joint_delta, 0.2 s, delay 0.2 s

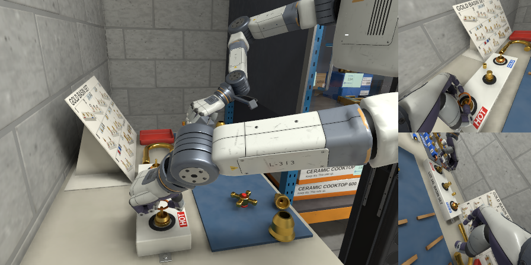R joints 71 54 -115 115 -10 -47 79, 522 -193 117, 39 -13 -91, 80 54 27, 27, tips 15 18 124, 15 76 125, 6 43 74, -10 40 66, -21 39 60. L joints 54 28 -68 56 93 -42 -15, 657 127 80, -19 -32 -93, -87 50 0, 18, tips 16 -23 106, 17 -69 108, 7 -44 68, -10 -41 60, -22 -40 55. Torso joints 900. Base. Camera 680 586 416, -20 -92 -35, -98 21 2

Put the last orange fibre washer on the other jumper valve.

R579543422518505626375499t500500500i500500500m500500500r500500500l500500500 L499499500497500500498497t499499499i500503499m500500500r499500499l500500500 T501 B500500500
